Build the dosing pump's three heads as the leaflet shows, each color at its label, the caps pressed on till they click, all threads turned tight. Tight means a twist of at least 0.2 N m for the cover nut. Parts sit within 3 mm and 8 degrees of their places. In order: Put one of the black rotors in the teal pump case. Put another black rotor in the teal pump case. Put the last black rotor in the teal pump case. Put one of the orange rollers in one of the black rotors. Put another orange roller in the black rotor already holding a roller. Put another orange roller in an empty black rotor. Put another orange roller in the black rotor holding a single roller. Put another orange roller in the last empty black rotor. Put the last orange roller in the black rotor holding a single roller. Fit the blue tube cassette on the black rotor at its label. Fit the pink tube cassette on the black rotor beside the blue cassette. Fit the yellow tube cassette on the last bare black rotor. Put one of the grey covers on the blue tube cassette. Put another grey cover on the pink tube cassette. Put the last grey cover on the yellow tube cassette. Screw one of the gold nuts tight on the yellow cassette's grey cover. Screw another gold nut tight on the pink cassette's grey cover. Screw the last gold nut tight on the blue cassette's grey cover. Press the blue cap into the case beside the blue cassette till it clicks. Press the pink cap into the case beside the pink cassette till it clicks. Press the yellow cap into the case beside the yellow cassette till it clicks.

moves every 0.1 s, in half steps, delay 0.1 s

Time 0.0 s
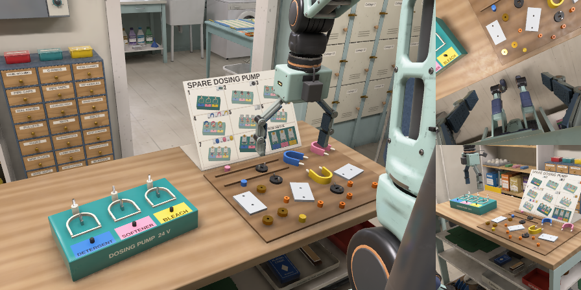C527 R544590425500600500595500531138e555486344

hold
B501498501
B504494503
B507488507
B510482510
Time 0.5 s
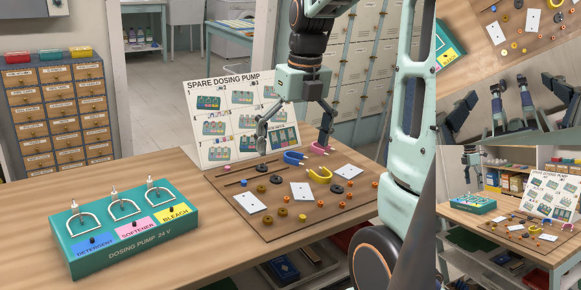C527 R545590427500600500595500532138e556486346

B514477513
B517472515
B519469517
B520467519
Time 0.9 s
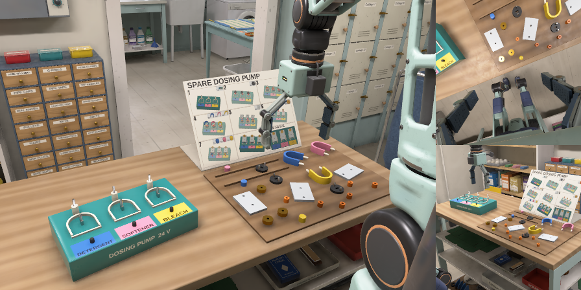C527 R549590436500600500593500537138e564486356

B520466520
B521465520
B521466519
B519468518
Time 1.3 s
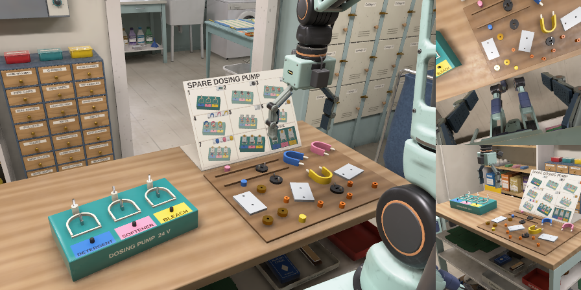C527 R553590449500600500591500542138e573486370

B517470516
B515474514
B513480512
B509485509
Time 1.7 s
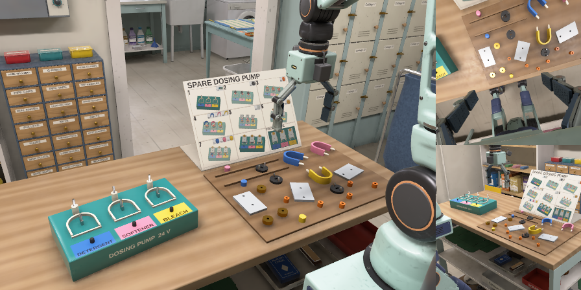C527 R556590459500600500589500546138e579486380

B506490506
hold
hold
hold
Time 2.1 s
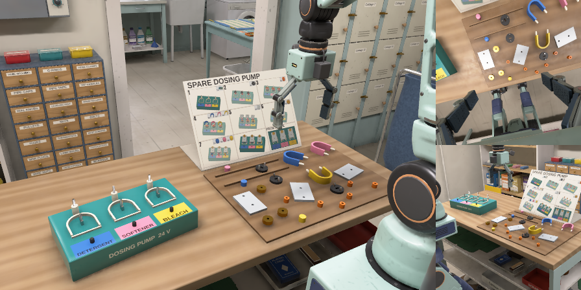C527 R556590461500600500588500547138e580486383

hold
hold
hold
R498506518500528500460
R495518539500556500460
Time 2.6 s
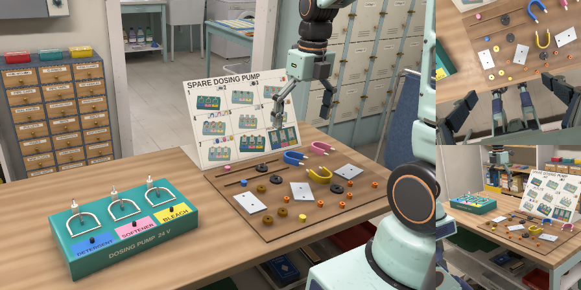C527 R556590461500600500589500545138e580487384

R492550554500572500460
R491580564500582500460
R490598568500590500460
R491606571500596500460
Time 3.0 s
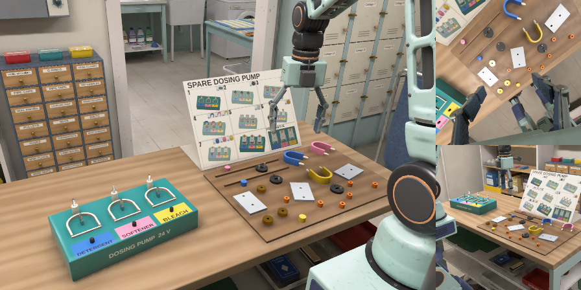C527 R555602473500600499599499489092e572493401

R492606567502596501466
R492602563502592501500
R492594554502586501500
R494584542504576501500
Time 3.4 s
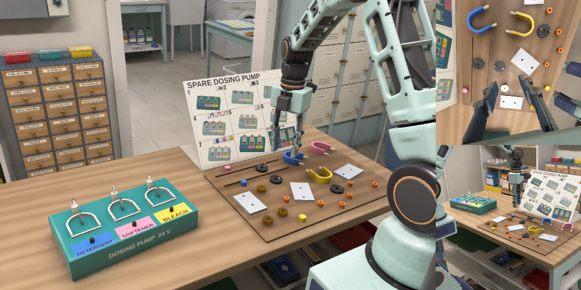C527 R553625487500600498569499427051e562507418

R497564527504554499500
R500544513503532499500
R498522506502514501500
hold
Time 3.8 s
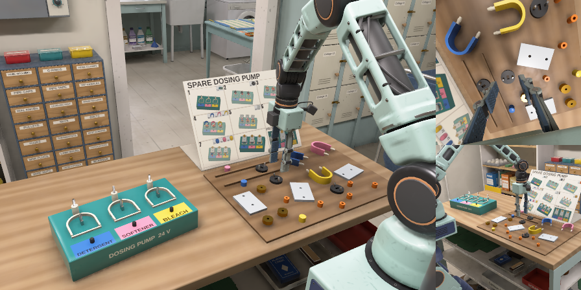C527 R552638492500600499539499408051e558513424

hold
hold
R499522497500498500500
R497542495
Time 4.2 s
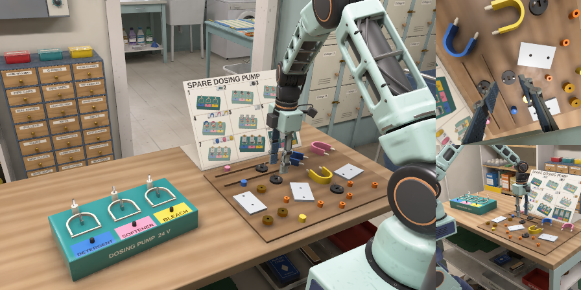C527 R552638493500600500538500408051e558514425

R499544497
R498532499
R498516499
hold
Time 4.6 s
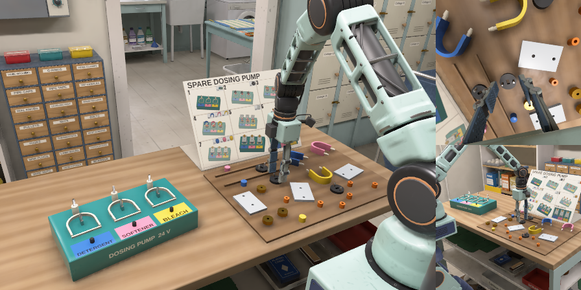C527 R552647492500600500539500408051e557517427

R500500500
R500500500500498500478
hold
hold
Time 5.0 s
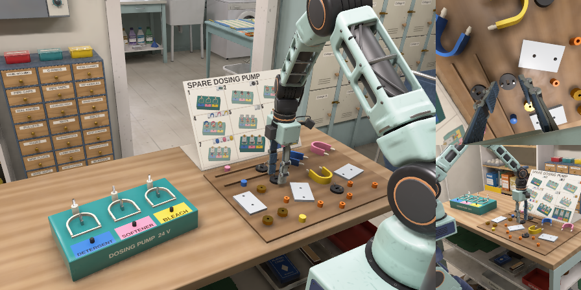C527 R551647492500600500540500408041e557517427

hold
hold
hold
R500502500500500500496
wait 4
R500472500
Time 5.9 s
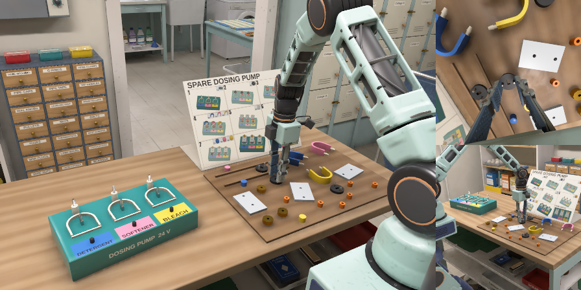C527 R551647492500600500540500408032e557517427

R495438496500496500500
R473410485500486500500
R449404470500476500500
R420420454500468500500
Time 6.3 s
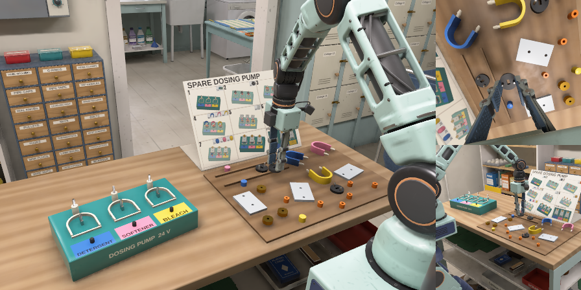C527 R546630489499600501549501413032e558508418

R402446441498464499500
R388468437498462499500
R385478434498460499500
R385484434500456500500
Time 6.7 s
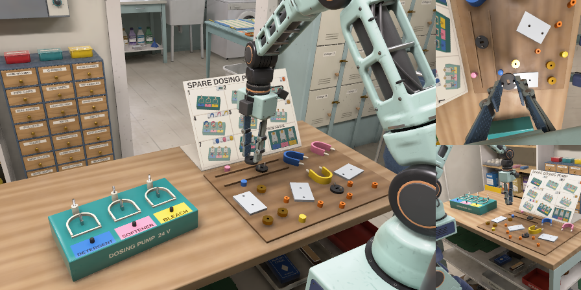C527 R523621475500600500571500430032e553503408

R383482433500454500500
R384482431500454500500
R385484434499454502500
R385484434497452501500
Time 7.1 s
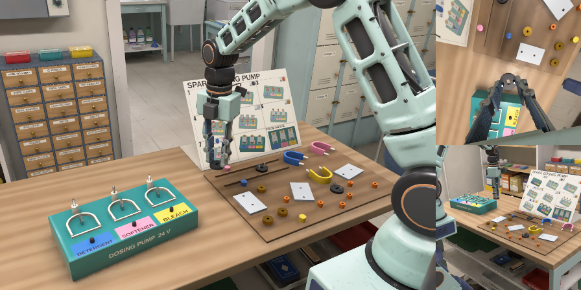C527 R498617460500600501591500459032e546503401

R387484434498452499500
R385482434500452500500
R385484434499452502500
R385482434499452502500
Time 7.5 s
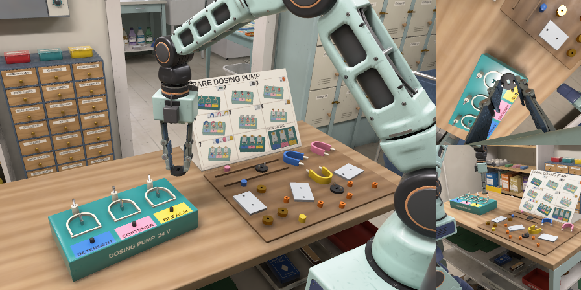C527 R473613446501600500600499494032e537507398

R385484436499454502500
R385484436501456503500
R383484433499456502500
R384490431499458502500
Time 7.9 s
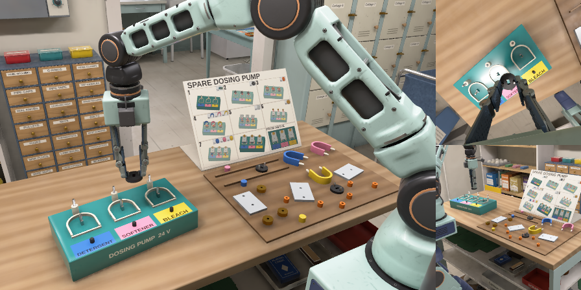C527 R448609431501600500596499528032e525517396

R386504436499462502500
R406530447499466502500
R431552462499470502500
R461558478501476503500
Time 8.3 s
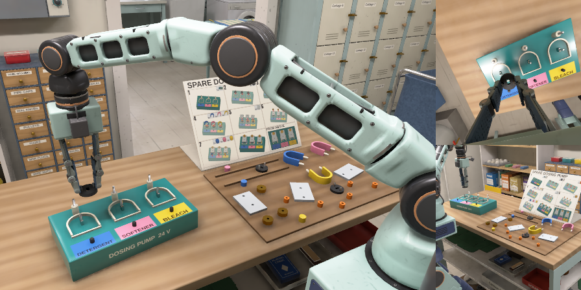C527 R427615419501600500585499552032e511536393

R484548492501484503500
R496524499
hold
hold
